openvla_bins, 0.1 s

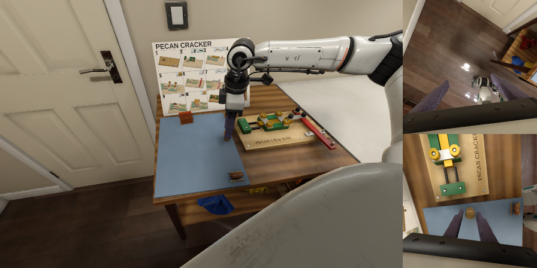R 98 -14 554, 0 70 72, -12 71 -69, 40. L -440 186 175, 0 69 72, 66 -54 52, 128. Base. Head -29 46. Camera 445, 0 -70 -72

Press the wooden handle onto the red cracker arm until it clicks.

128 130 130 128 128 128 79 128 128 128 128 128 128 255 128 128 128 128 128
